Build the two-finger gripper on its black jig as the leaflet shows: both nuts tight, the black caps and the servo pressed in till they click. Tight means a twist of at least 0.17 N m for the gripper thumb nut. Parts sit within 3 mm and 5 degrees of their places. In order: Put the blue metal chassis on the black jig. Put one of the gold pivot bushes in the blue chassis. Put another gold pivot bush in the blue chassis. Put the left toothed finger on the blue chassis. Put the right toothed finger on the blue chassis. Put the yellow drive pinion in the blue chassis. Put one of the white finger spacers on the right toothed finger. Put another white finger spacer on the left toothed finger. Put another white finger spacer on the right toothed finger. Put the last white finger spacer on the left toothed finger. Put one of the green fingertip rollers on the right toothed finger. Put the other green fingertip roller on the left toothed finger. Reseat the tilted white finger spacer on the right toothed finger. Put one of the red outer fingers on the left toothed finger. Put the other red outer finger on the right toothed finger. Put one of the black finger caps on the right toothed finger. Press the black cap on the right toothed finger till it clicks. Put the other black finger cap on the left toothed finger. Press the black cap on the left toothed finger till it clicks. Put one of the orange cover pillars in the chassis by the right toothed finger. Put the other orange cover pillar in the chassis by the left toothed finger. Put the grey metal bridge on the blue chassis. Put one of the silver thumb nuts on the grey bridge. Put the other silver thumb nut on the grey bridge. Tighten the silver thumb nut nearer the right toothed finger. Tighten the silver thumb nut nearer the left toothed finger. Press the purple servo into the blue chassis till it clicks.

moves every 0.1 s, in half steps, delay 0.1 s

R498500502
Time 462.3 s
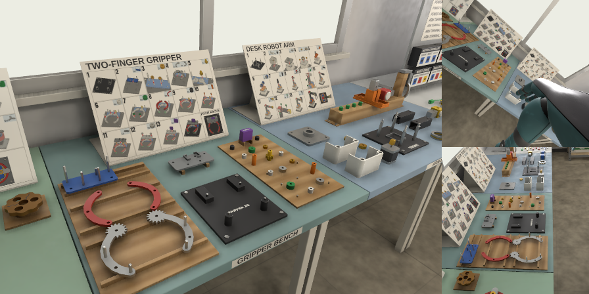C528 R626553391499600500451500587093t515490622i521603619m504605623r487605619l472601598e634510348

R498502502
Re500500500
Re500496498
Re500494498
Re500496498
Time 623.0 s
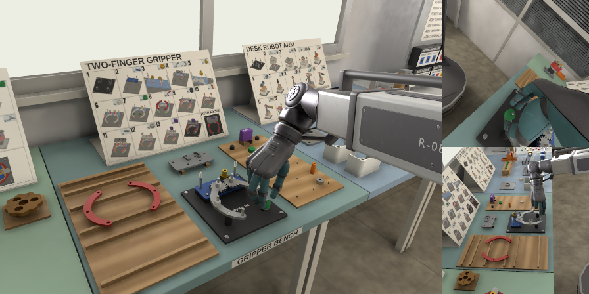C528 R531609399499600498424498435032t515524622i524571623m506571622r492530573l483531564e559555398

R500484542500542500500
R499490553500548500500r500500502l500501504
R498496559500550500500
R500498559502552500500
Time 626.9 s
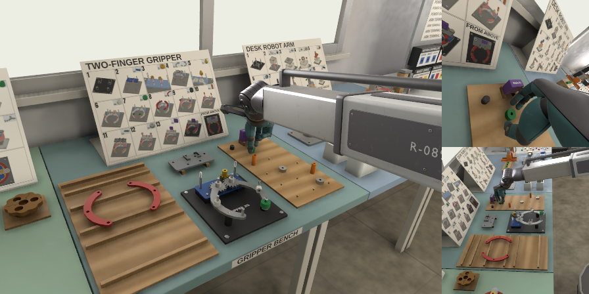C528 R531621478499600500530500596032t515524622i524571623m506571622r491531579l482532570e536566428

hold
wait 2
Rt500503500i500498500m500498500
Rt500506500i500495500m500495500
Rt500509500i500492500m500492500
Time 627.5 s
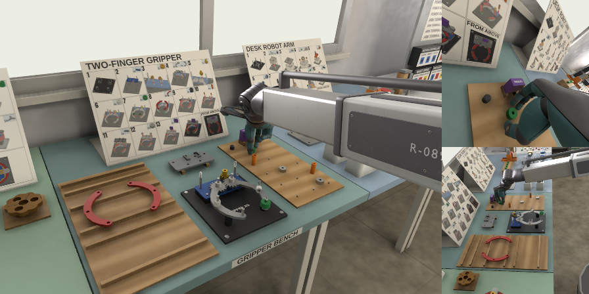C528 R531621477499600500530500596027t515527622i524569623m506569622r491531579l482532570e536566428

Rt500501500i500499500m500501500
Rt500505499i500498500m500498500r500500497l500500499
Rt500501500i500498500r500500499l500500501
Rt500503501i500496500m500496501
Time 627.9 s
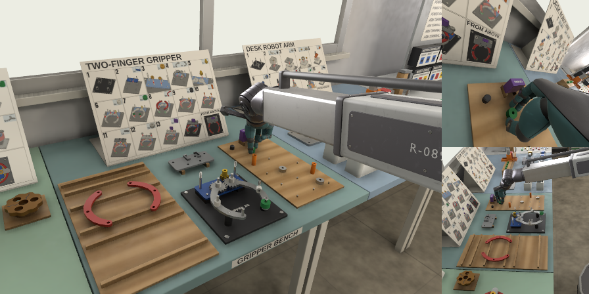C528 R531621477499600500530500596018t515532621i524565623m506565622r491531578l482532569e536566428

Rt500502501i500496500m500496501
Rt500501500i500499500m500501500
Rt501506497i499498499m500499498r500499498l501500499
Rt501511496i499496499m499496498r500499496l501499496
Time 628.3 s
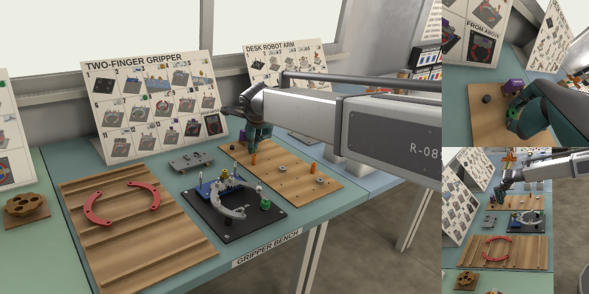C528 R531621478499600500530500596017t515532622i524563623m507564623r491531578l482532570e536566428

Rt501509497l502499496
R500490500t500506498m500496499r500499496l502499496
R500474500500502500500r500499496l501499496
R498456488500508500500r500499496l501499496
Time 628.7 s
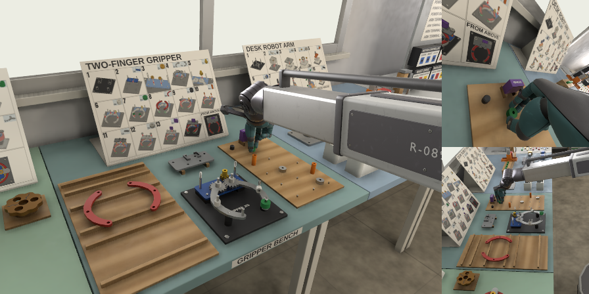C528 R531619477499600500530500595015t515533621i524563623m506564623r491530574l484531564e536564428

R496446466500514500500r500499496l501500496
R490448439500518500500t501507498r500499496
R487462415498520500500t501508497i499495499m500495498r500499496l500500498
R485474403498522500500t501509497r500499496l500500498
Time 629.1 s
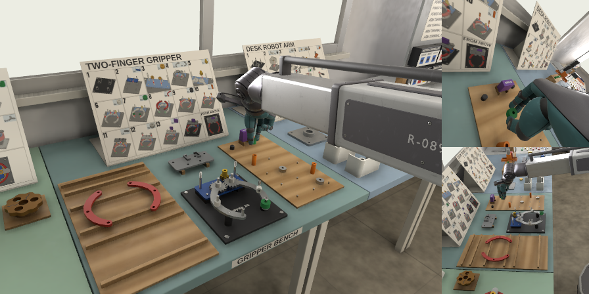C528 R529608465499600501542500591015t515533621i523563623m506564623r492529569l484530560e532555416

R484484397500522500500t501510497r500499496l500500498
R484490395500522498500m499495498r500500496
R484492395498522498500l500501499
R482492395498524500500r500500497
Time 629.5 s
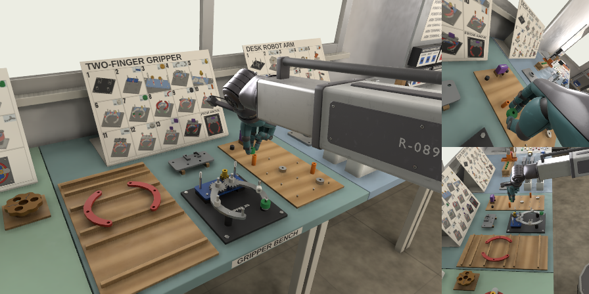C528 R525605441499600502557499582014t515534621i523563623m506564622r492528566l483531557e526552395

R482492395498524500500
R484492395496522501500
R484492397496522501500
R484492395498522498500
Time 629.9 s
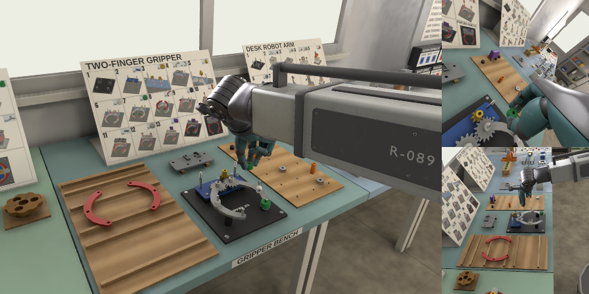C528 R522603418499600502570500571014t515534621i523563623m506564622r492528565l483531556e521549376

R484494395498522498500
R485498401498522500500
R484506409496520501500
R489516429496516501500
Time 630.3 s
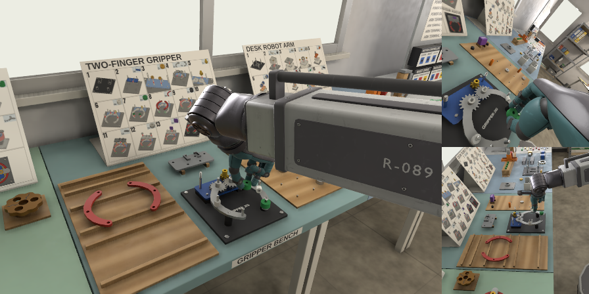C528 R518602396499600502581499559014t515534621i523563623m506564622r492528565l483531556e517549359

R495528460498512500500
R498528484
R499514496t501508497r500501498
Rt500506498i500496499m500496499
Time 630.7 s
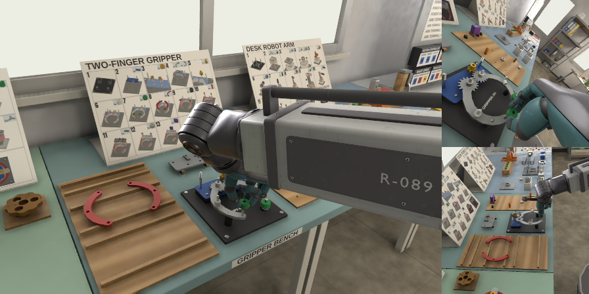C528 R517607390499600502584500554015t515534621i523563623m506563622r492528564l483531556e515552356

R500500502
Ri500497499m500497499
Rl501500501
hold
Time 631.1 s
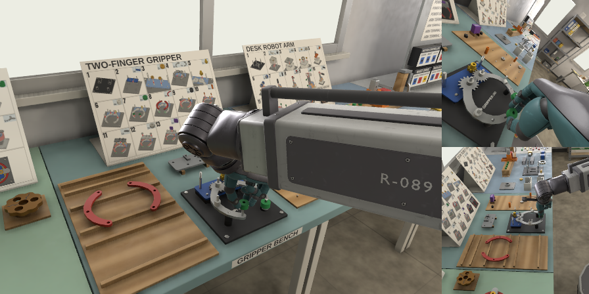C528 R517607390499600501584500554015t515533621i524563622m506564623r492529564l483531556e515552356

hold
R500502502
R500502502500500498500
R498504502501500496500
R498506502
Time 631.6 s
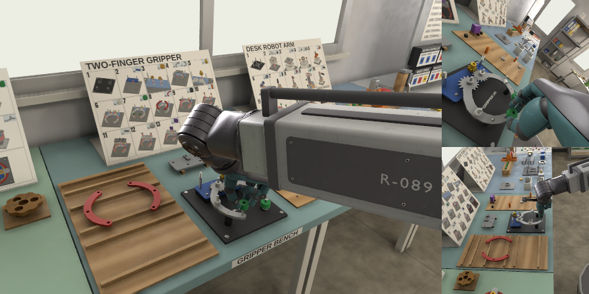C528 R517607390501600502584499554015t514533621i524563622m506564623r492529564l483531556e514553356

R500506502
R502506502
R502508502
R500510502
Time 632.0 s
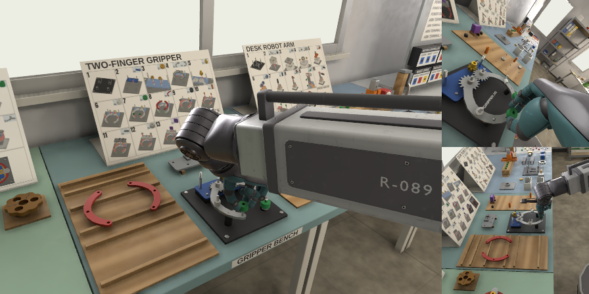C528 R517609390501600502584498554015t514533621i524563622m506564623r492529564l483531556e514554356

R500510502
R500508502
R500510502
R500510502
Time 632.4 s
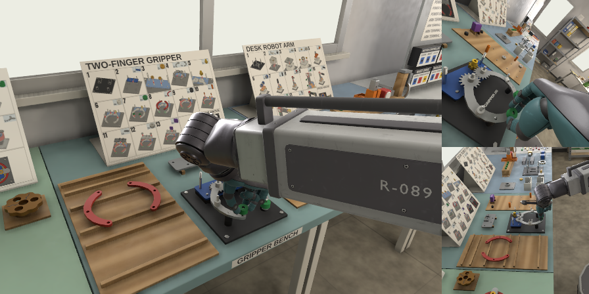C528 R517611390501600502584498554015t514533621i524563622m506564623r492529564l483531556e514556356

R500508502
hold
hold
hold
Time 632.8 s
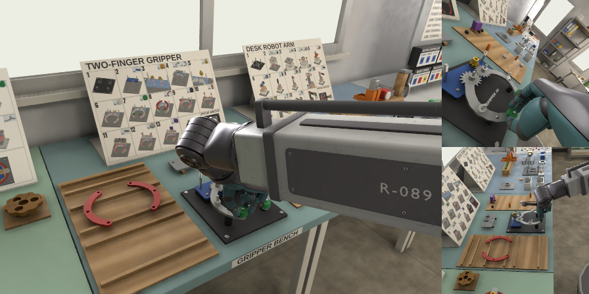C528 R517612390501600502584498554015t514533621i524563622m506564623r492529564l483531556e514557356

Rt501503499i500498500m500498499r500500499l500500501
R502502502t500501500i499500500m500499500r500500501l500500501
R502504502t500499500i500501500m500501500r499500500l501500500
Rr500500499l501500500
R501502504t500499500i500501500m500501500r500500499
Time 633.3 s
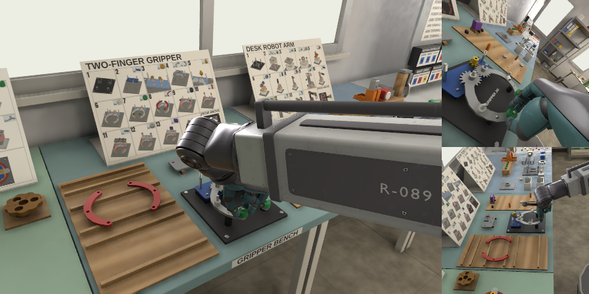C528 R517613390501600502584498554018t514532622i524564623m506565623r492529565l483531556e514557356

R500502502t500499500i500501500m500502500
R500500502t500495500i500505500m500505500r500500501l500500501
R500496502t500493500i500506500m500505500r499501505l499500505
R500486502r499501506l500499507
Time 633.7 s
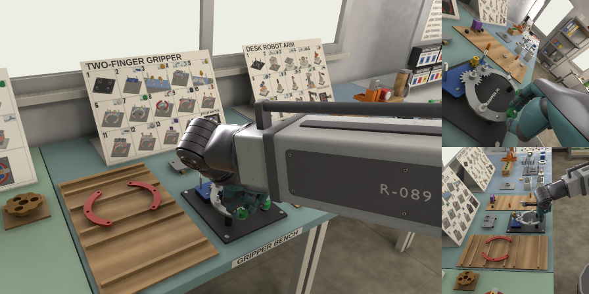C528 R517613390501600502584498554024t514529622i524567623m506569623r492529565l483531557e514557356

R500476502l500500506
R500468502t501499500r500501503l500501508
R502466502r500501503
R502480502r500501503l500501506
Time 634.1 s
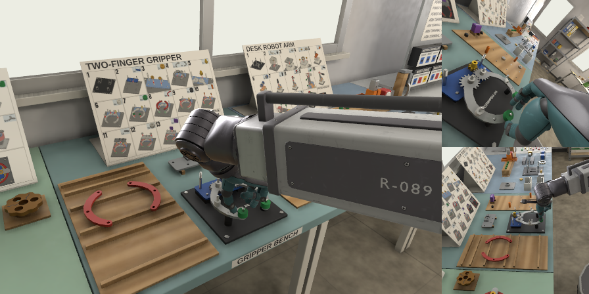C528 R517607390501600502584498554031t515525622i524570623m506571623r492530573l482531565e514552356

R500494502r500501503
Rr500501503
Rl500501502
Ri500501500
Rt500496501i500506500m500497499
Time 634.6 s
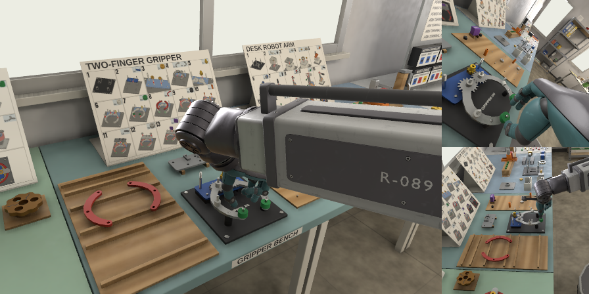C528 R517605390501600502584498554031t515524622i524570623m506571623r492532578l482532570e514551356

Rt499486502i497516500m499488495
Rt500475502i496525498m499475481
Rt500472500i495525496m500475474
Rt500479498i494517496m501481473
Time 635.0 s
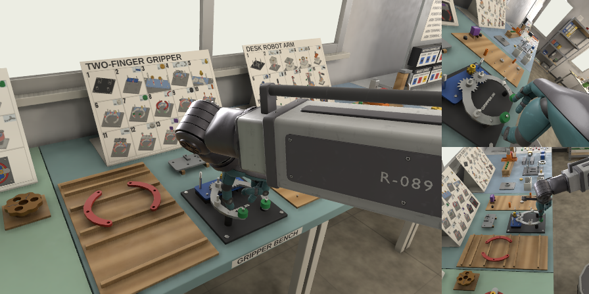C528 R517605390501600502584498554051t515505624i521592622m505551610r492532578l482532570e514551356

Rt500489498m501490483
Rm501495491
hold
Rt500502500i500498501
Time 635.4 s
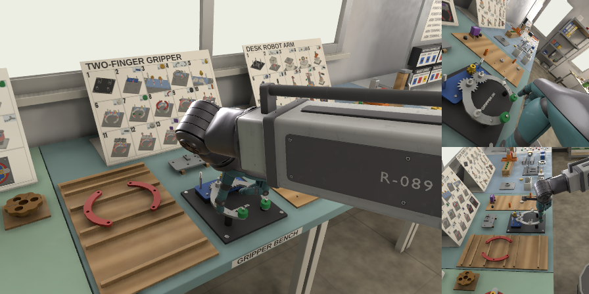C528 R517605390501600502584498554065t515490622i515604618m506537588r492532578l482532570e514551356

R503494506502504502500t500506500i500495502m500500499
R503490508504508501500t501509500i500493502
R503488506506510501500t500510500i500491502
R505488507506510501500t500510500i500490502
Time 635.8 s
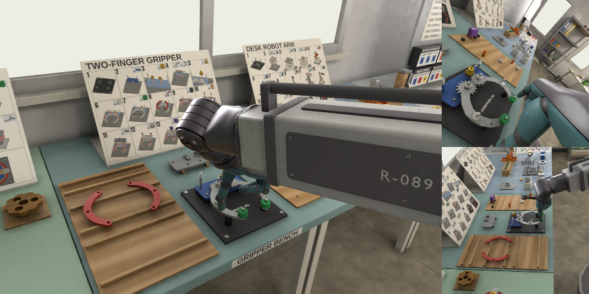C528 R517604391501600504586497551054t515497622i516597620m506536587r492532578l482532570e514550356

R508490513508512501500t500510500
R509492519512514502500t500511500i500495501
R511494521512516502500t500509500i500494501
R511494521512516500500t500507500i500492501
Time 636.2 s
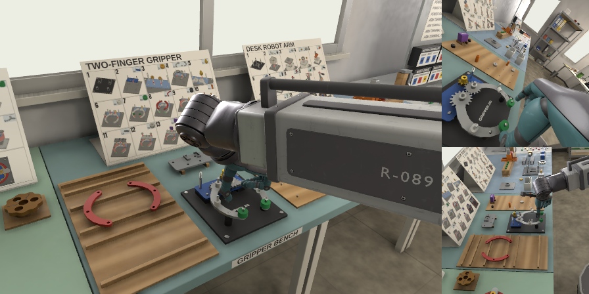C528 R519601394500599512591495542037t515510622i516588622m506536587r492532578l482532570e514550358

R511496525512518500500i499490501
R514500526514518500500t500504500i499489500
R514500526514518500500t500504500i500489500
R514500526514520498500t500506500i500493500
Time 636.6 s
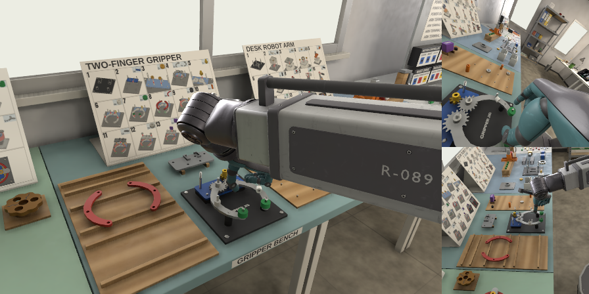C528 R522601399502598522596492528024t515517622i515575623m506536587r492532578l482532570e514551362

R514504528516520498500t500507500i500494500
R514506526516520498500t500507500i500495500
R514506526514520496500t500503500
R512506527514520496500t500504500
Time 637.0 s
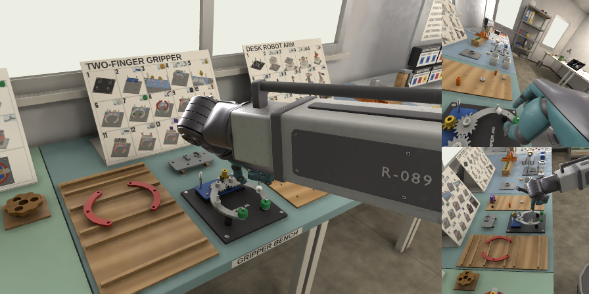C528 R525601405507594532599488512013t515524622i515567623m506536587r492532578l482532570e512554367

R509510523514518496500t500504499i500496500
R509514519512516496500t501511497i502489498m500499497r500499497l501500498
R508514517510514497500t500502500i500501500m500500501r500499500l500500501
R506514515510514497500m500500501l500500501
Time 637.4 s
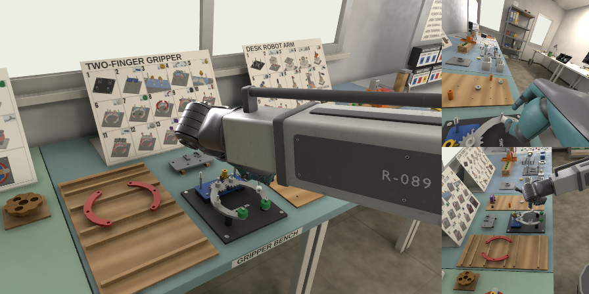C528 R527603410515591540599485497001t516532621i516560622m506536585r492531577l482532569e510559371

R503514510508512497500
R503514506504508497500
R501516504504504497500
R500514502504504499500
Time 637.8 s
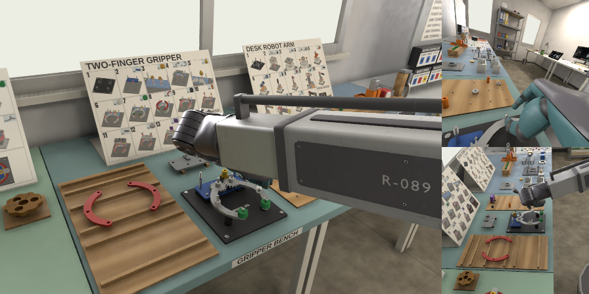C528 R528606412520588543598483489007t515529622i515566623m506536587r492531578l482532570e508563374

R500508502
R500502502500502500500
hold
hold
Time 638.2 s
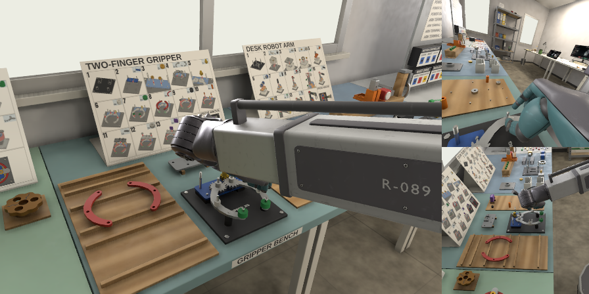C528 R528608412521587544598483487007t515529622i515567623m506536587r492531578l482532570e507564374

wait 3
R502502502
R502506502
R500510502
R500512502
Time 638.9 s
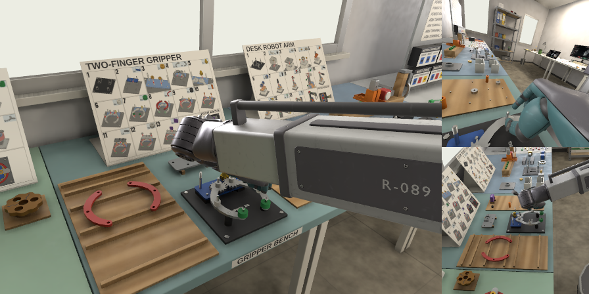C528 R528609412521587544598483487007t515529622i515567623m506536587r492531578l482532570e507565374

R500510502
R500510502
R500510502
R502510502
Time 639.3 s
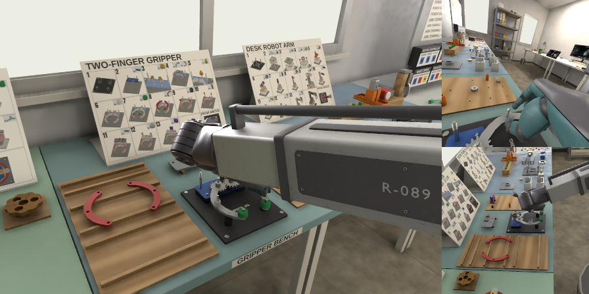C528 R528611412521587544598483487007t515529622i515567623m506536587r492531578l482532570e507567374

R502510502
R500510502
R500508502
hold
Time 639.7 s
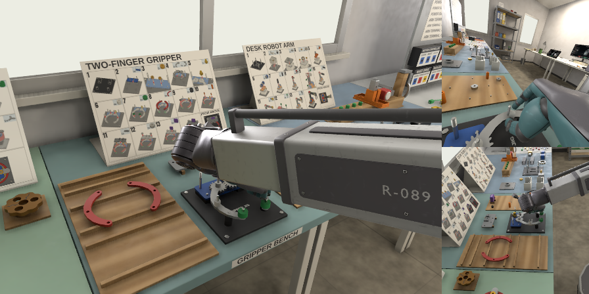C528 R528613412521587544598483487007t515529622i515567623m506536587r492531578l482532570e507569374

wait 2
Rt500504500i500499500
Rt500506500i501496500
hold
Rt500504500i500497500
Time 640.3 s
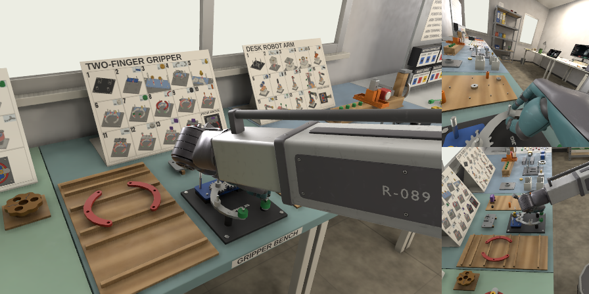C528 R528613412521587544598483487001t515534622i516563622m506536587r492531578l482532570e507569374

Ri500496499
Rt500504498i500495499m500500499r500500499l501500500
Rt500508497i501491498m500498496r500499496l501499497
Rt501509496l502499496
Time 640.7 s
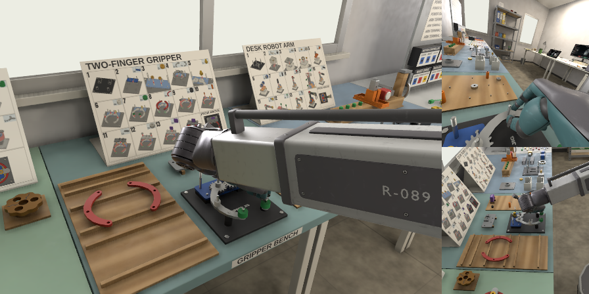C528 R528613412521587544598483487000t515536622i516561622m506536585r492531577l482532569e507569374

Rt501508497m500498496r500499496
Rt501508497i501492498m500498496r500499496l502500496
Rm500498496r500499496l501499496
Rt501505499i501494499m500499496r500499496l501499496
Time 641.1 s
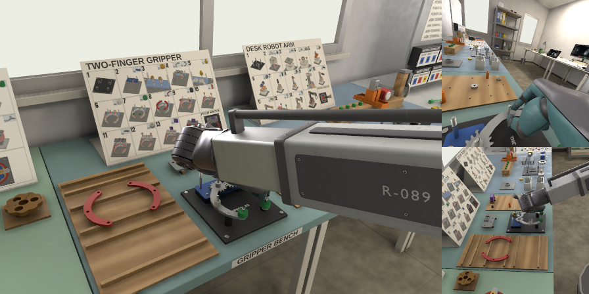C528 R528613412521587544598483487000t515537621i516560622m506533580r492529573l483531564e507569374

Rt500503499i500496499m500499496r500499496l500500497
R500498502m500500498r500500497l500501499
R500494500m500501499l500501501
R500490500m500501500
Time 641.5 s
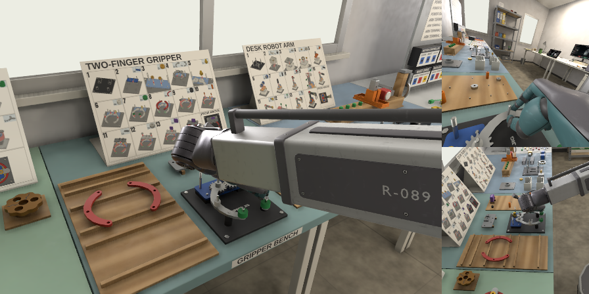C528 R528613412521587544598483487000t515536622i516560622m506533577r492529569l483531561e507569374

R500486498
R500482498
R500478500
R502476500
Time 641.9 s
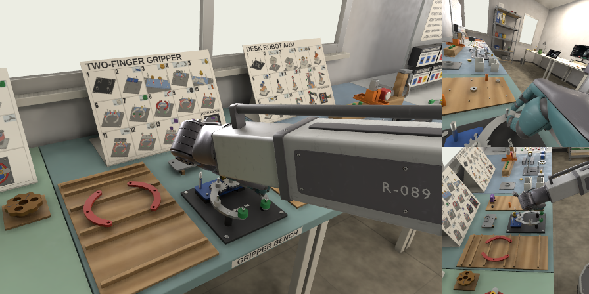C528 R528609411521587544598483487000t515536622i516560622m506533577r492529570l483531562e507565373

R502478500
R500486502
R500494502
Rt501505499m500500501r499501500l500500502
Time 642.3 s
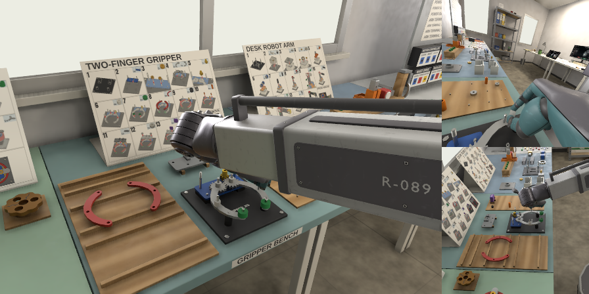C528 R528605411521587544598483487000t515536622i516560622m506533577r492529570l483531562e508562373

hold
hold
hold
R501500504492492501500
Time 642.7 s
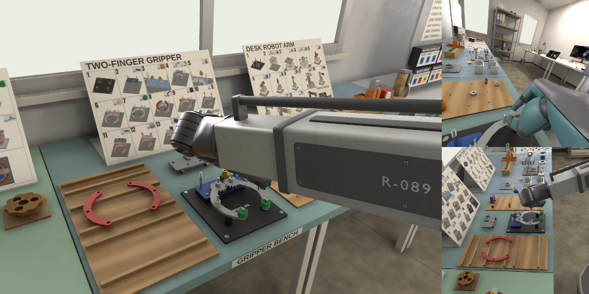C528 R528605411521587544598483487000t515536622i516560622m506533578r491530571l482531563e508562373

R501498504486482502500
R503496504480474503500
R503498506474468501500
R503498508470464500500
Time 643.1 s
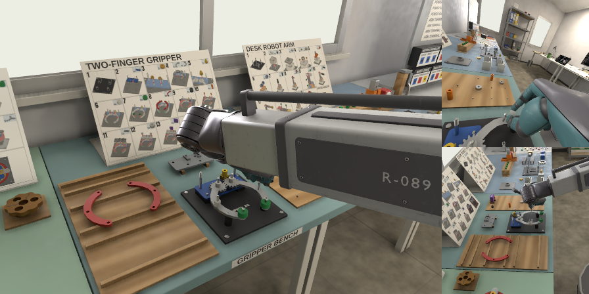C528 R528605411513593533598484508000t515536622i516560622m506533578r491530571l482531563e512559372

R503496510467462498500
R501498508467460494500
R499500508469460492500
R499500508468462490500
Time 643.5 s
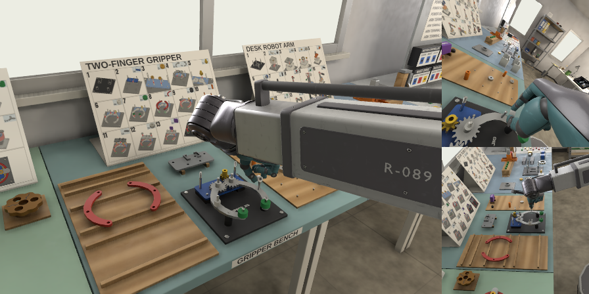C528 R528605412510599512590486540000t515536622i516560622m506533578r491530571l482531563e516555374

R499500508470462488500
R497500508472460486500
R497500506472460484500
R497502506473460481500t501506498i500495499r500500498l501500500
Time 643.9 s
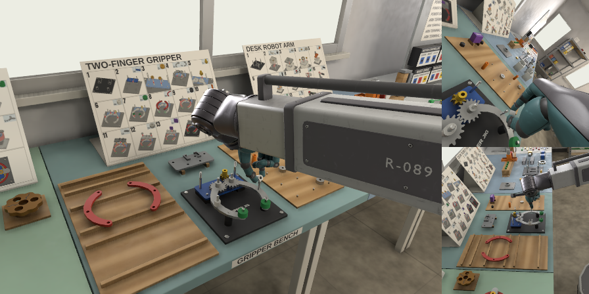C528 R528605412520598494572489568000t515536622i516560622m506533578r491530571l482531563e516554376

R497502506477460479500t501507498i501494499m500500498r500500497
R497502504479462477500t501508497m500500497r500499496l501500498
R497502504478462475500t501509497i501493498m500500496r500499496l501500498
R497504504482460472500m501499496r500499496l501500497
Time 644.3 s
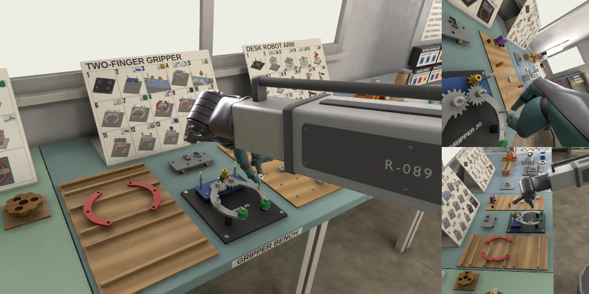C528 R527605413541590486547492588000t516541620i517556621m506533575r492529568l483531560e514556377

R496504503484460472500t499496502i500503501m500503511r500501504l500500507
R496504503486460472500i500503501m500501509l499502511
R496504503491468475500i500503501m499503510
Rm500501504r500501503
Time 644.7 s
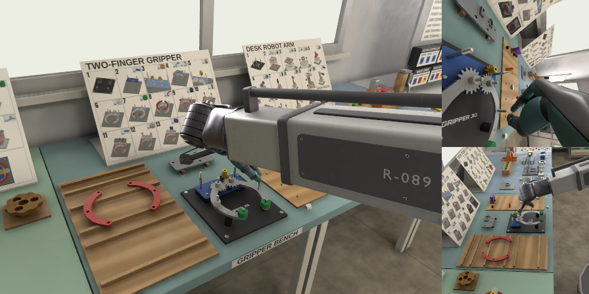C528 R527605414562578492518495598000t515537622i517558622m506534583r492530573l481532568e511560373

Rm500501503r499501503
R500500502500500500500m500501502r499501503
Rr500500502
Ri499500500r500500502
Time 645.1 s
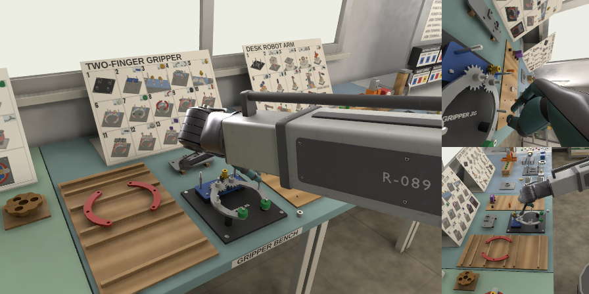C528 R527605414563577493517495598000t515537622i517559622m506536586r491531577l481532570e511560373

Rt500497500i499504500m500501502
Rt499486502i501512501m499508514
Rt499470503i502531501m498526530
Rt500466501i506534499m499554533
Rt501470498i505528496m501554521
